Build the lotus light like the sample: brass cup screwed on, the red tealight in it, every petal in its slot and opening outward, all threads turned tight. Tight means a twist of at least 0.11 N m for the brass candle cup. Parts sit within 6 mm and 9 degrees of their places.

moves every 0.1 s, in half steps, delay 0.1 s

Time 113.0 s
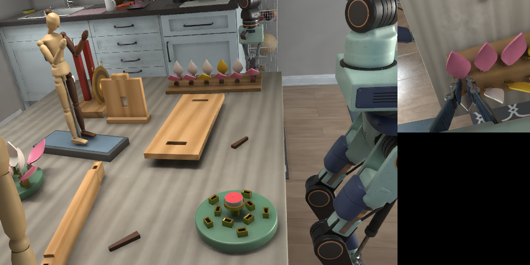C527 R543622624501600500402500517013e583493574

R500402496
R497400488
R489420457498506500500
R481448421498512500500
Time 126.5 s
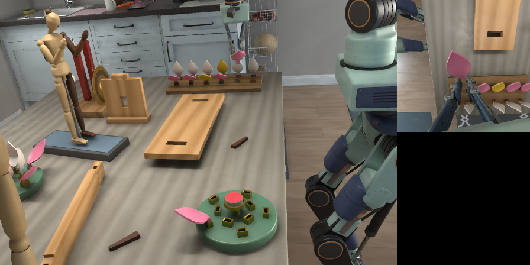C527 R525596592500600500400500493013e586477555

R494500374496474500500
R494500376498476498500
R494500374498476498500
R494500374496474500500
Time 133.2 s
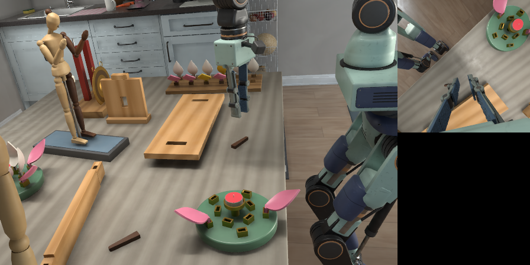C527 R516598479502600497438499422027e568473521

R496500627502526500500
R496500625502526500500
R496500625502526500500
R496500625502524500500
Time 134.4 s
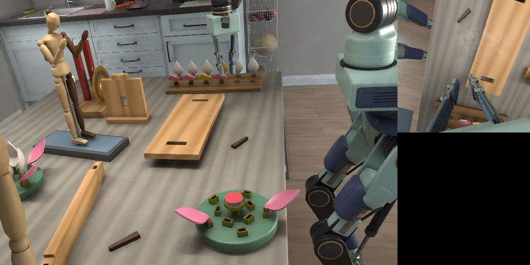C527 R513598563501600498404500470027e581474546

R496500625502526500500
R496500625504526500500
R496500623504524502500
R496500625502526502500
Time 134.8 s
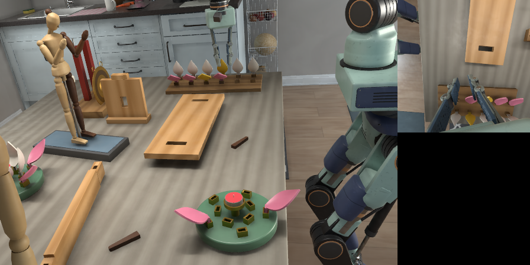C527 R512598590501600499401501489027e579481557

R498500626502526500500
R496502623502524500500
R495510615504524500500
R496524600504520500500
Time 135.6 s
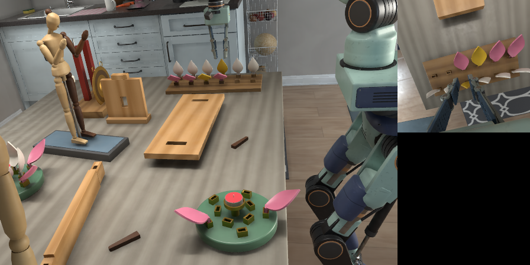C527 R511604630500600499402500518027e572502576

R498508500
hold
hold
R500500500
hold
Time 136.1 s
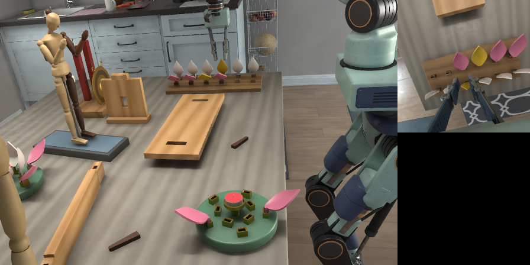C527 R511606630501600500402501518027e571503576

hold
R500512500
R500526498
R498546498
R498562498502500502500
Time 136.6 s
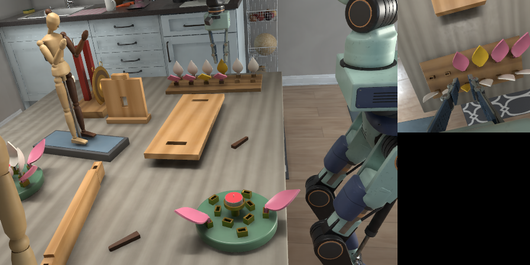C527 R511609630501600500402501518027e571504577

R498572498
R498568498
R498548498
R498528500500500500480
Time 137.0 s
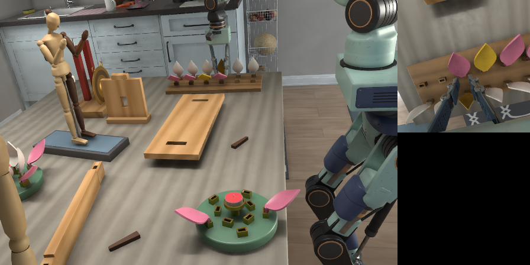C527 R510624629500600500402500518027e569510579

R500512500
R500506500
R500502500
hold
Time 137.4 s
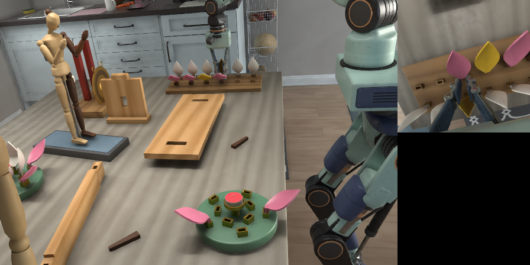C527 R510627630500600500402500518014e568512580

R498502496
hold
hold
R498488496
R498472496
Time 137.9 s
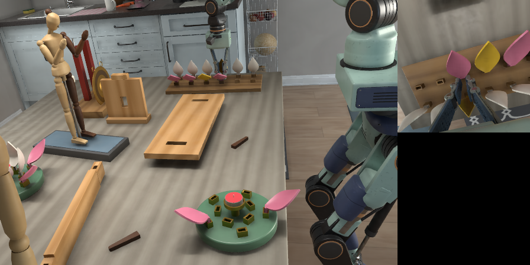C527 R510627630500600500402500518013e568513580

R498438498
R498414500500500502500
R502404498
R499404488498504500500
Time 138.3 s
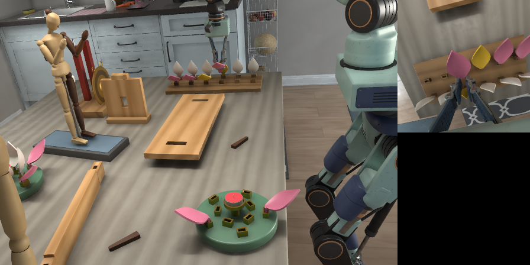C527 R510612629499600501402499518013e570506578

R497420456500514500500
R495446420500524498500
R491472394498532498500
R491492382498536500500
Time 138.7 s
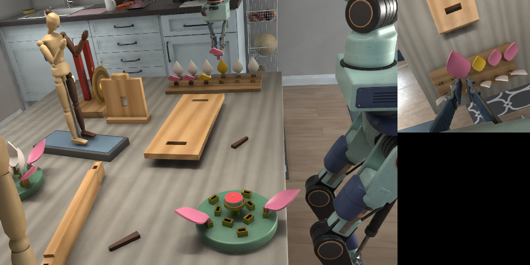C527 R509597617499600501405499531013e573494569

R490500378498538500500
R492500378498538500500
R493500382498536500500
R490500378496536500500
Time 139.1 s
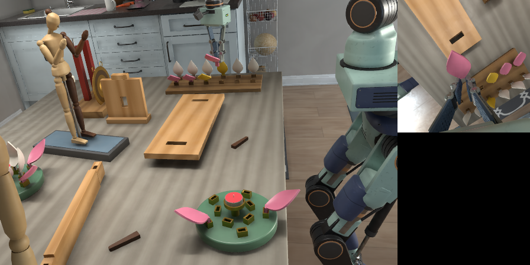C527 R507597590499600501418499557013e573482555

R491500380496536500500e503474450
R491500380498538500500
R493500380498538500500
R492500376498538500500
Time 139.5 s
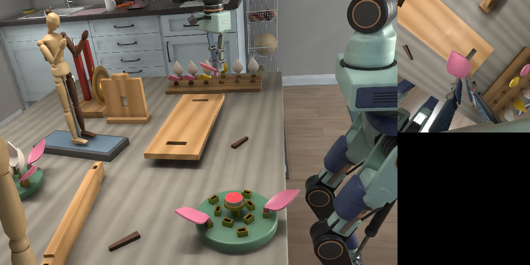C527 R506597564499600500437499577013e574476542

R490500378498536500500
R491498380498536500500
R491500380498538500500
R490500378498538500500
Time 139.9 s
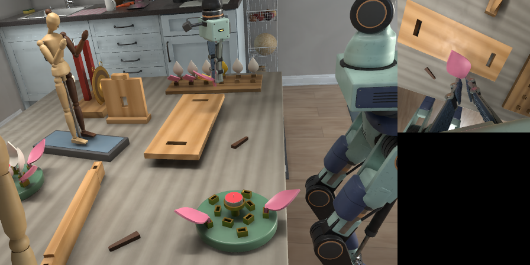C527 R504597537498600501460499592013e573472529

R490500378498538502500
R493500382498538502500
R493500380498538500500
R491500380498536500500
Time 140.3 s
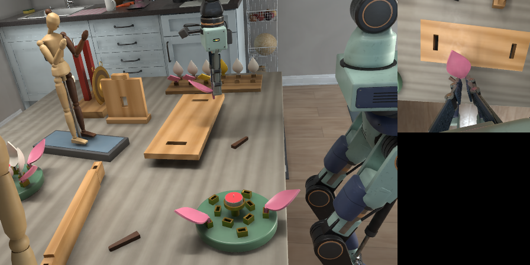C527 R502597510498600501489499599013e572471518

R491500380498536500500
R491498380498538502500
R490500378498538502500
R490500378498538502500
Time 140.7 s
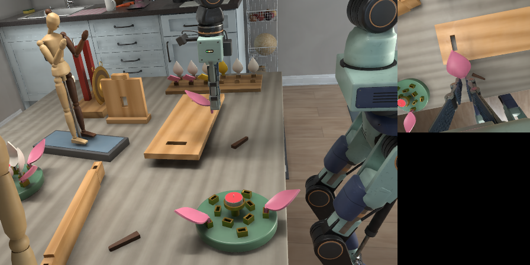C527 R500597484498600501517499599013e568473507

R492500378498538500500
R491500382498536502500
R491500380500536502500
R492500378500538502500
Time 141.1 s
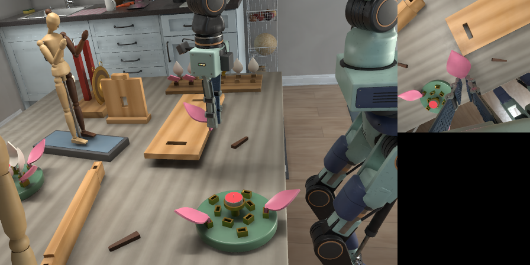C527 R499597457498600502544499590013e564477495

R493502380498538502500
R491506384498536502500
R492528398498530500500
R495556420500524500500
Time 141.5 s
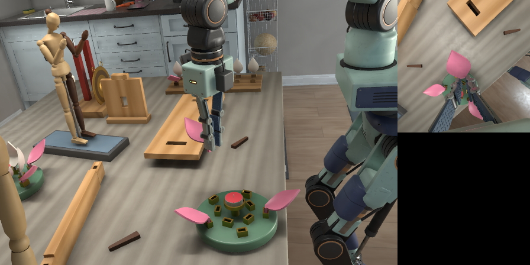C527 R497598431498600503567499574013e560486479

R497574454498514502500
R499580480498506502500
R498562498
R498536502
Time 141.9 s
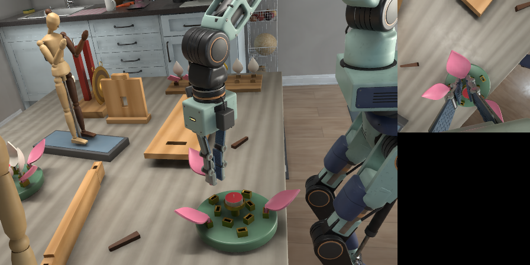C527 R497614422498600504574499568013e555496469

R500516502
R500506502
R500502502
hold
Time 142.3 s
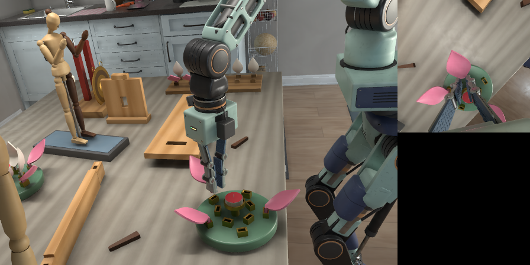C527 R497617422498600503574499568013e554499468

R500500500
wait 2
R500508500
R498518500502498502500e494510496
R498526498e492514495
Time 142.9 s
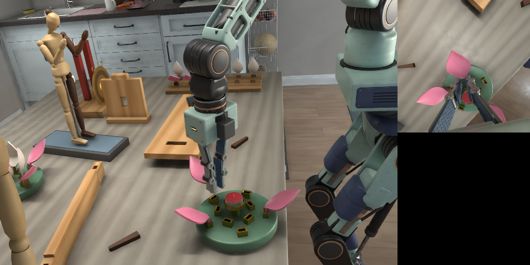C527 R497618422498600503573499568013e553499468

R500528498502498502500e494514492
R502524500
R500516500
R500508500
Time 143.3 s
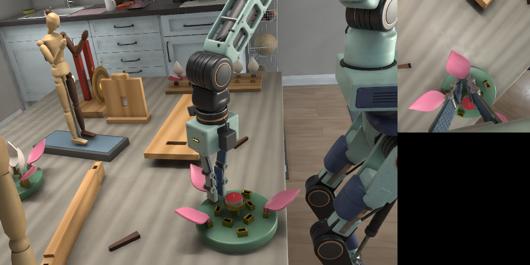C527 R496623422497600505572499569013e552502466

R500506500
hold
hold
hold
R500502500500500500514
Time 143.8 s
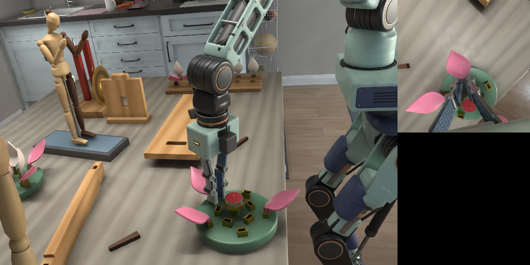C527 R496625422496600505572499569013e552503466

hold
hold
hold
hold
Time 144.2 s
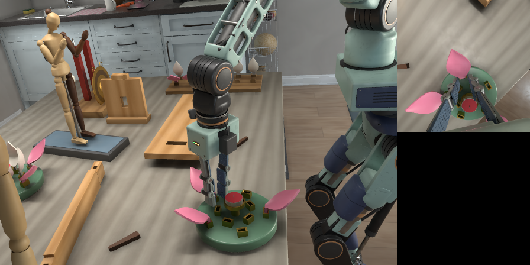C527 R496625422496600505572499569027e552503466

hold
R500492500
R500478500
R500456500
R500428500
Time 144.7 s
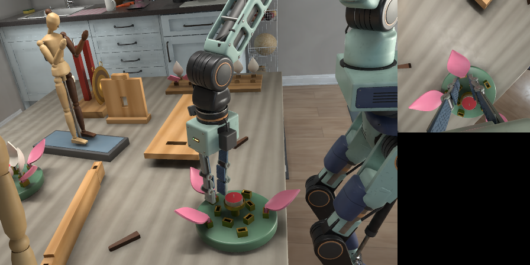C527 R496622422497600505572499569027e552501466

R498408506
R497400518502498498500
R495420546506494496500
R491452585510488493500
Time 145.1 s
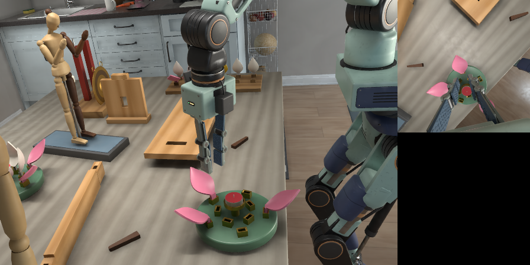C527 R496602425497600505571499570027e557493471

R489480613513486491500
R488494623515484491500
R488498625516484493500
R488500623516484493500
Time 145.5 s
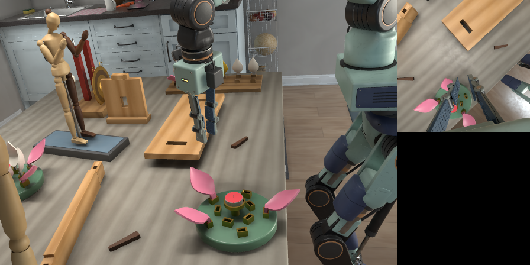C527 R493597449501599515563488577027e558487480

R486498625518484493500
R486498623518482495500
R488498623518482495500
R488498623518484495500
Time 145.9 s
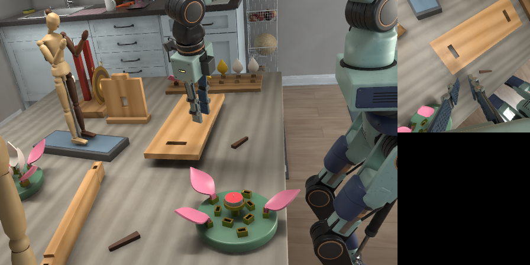C527 R490597477503596527551476582027e557484488

R487498621516484497500
R488498625518484497500
R488498623518484497500
R486498625518482499500
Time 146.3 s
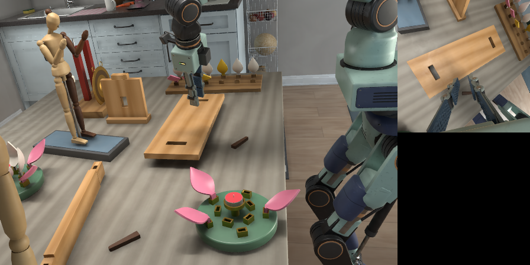C527 R487596504501592539540464584027e557482494

R486496625518482499500
R487496621518484499500
R486498623518484501500e496500530
R488498623516484501500
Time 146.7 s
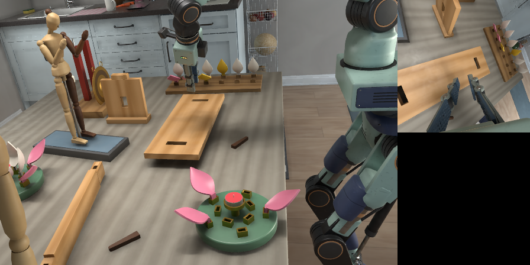C527 R484596532496586550528453583027e556482500

R488496625516484501503
R488498623518482501500
R486498623518482503500
R486496623518482503500
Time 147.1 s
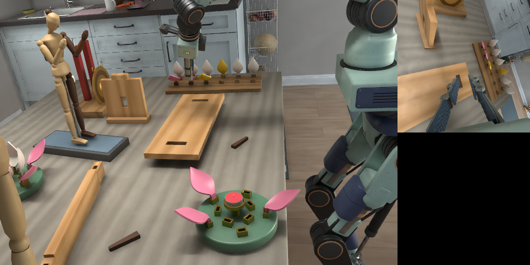C527 R481596559489580559518443580030e555482506

R486496625516484505500
R486496623516484505500
R485502621516482505500
R485508615516484505500
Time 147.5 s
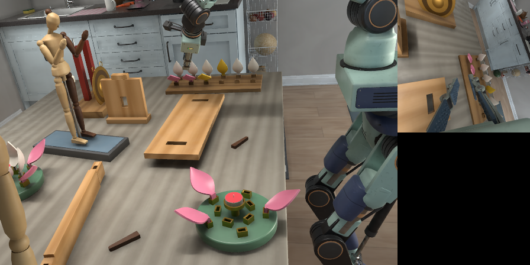C527 R478595587479571567510434574030e552485512

R486530595514486505500
R490558563510490505500
R494564530e444570465
R495544508502498502500
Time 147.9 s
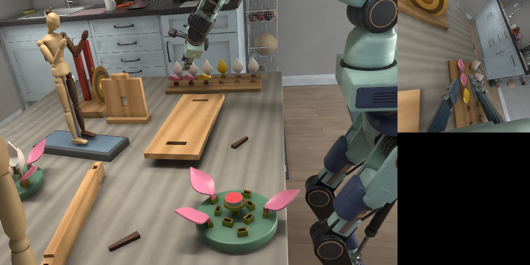C527 R476604605471565570505428569030e541496511

R498524502
R498512498
R498504498
hold
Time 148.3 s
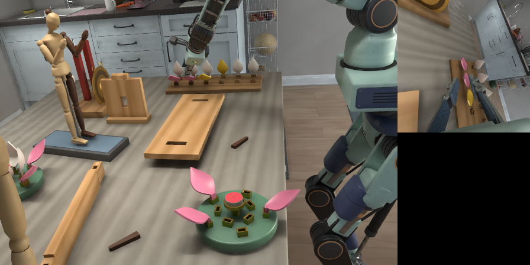C527 R476609606470565570505428569030e536503507

hold
hold
R500502500
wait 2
R500506506
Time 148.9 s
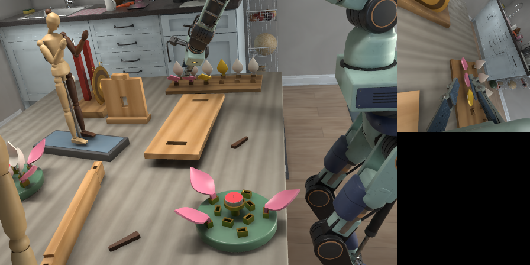C527 R476610606470565570505428569030e536503507

R503514516
R504530530502500500500e483524521
R507540542e487520553
R507544548
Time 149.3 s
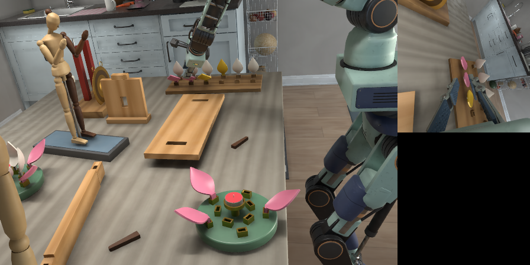C527 R476613609470564571505427568030e533507509

R507542544500498500500
R504530532
R501516518502500500470
R500506506
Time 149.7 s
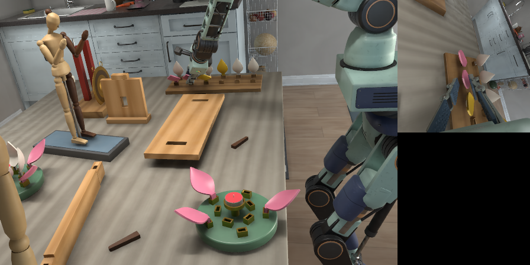C527 R477622619470564571505427568030e532511522

R502504504500500500500
hold
hold
hold
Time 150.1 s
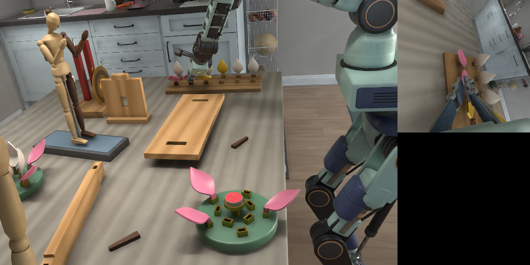C527 R477623620470564571505427568006e532512523

R500488502
R500470502
R502438502e510474463
R502418500e508474439
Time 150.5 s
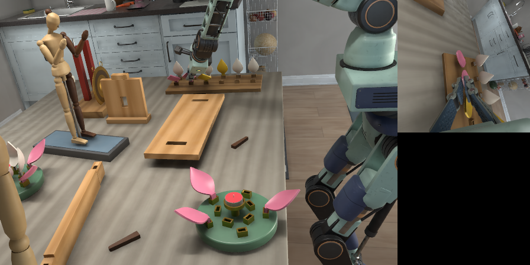C527 R477620620470564571505427568005e533510522

R502410496500498500500e501492412
R500410494500496500500e494514400
R505444490498494500500e518470475
R503468480496488500500e560408562
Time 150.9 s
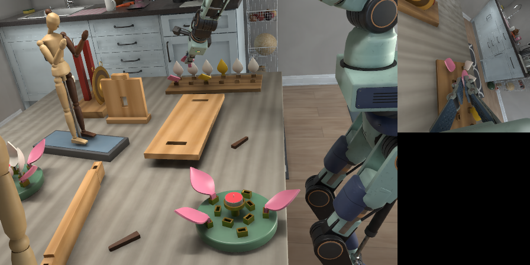C527 R478601620469564570503427568005e534507506

R509480477496486498500e576402587
R502476474496482500500e566430564
R500484468496480498500e559446552
R505486476494484498500e549460539
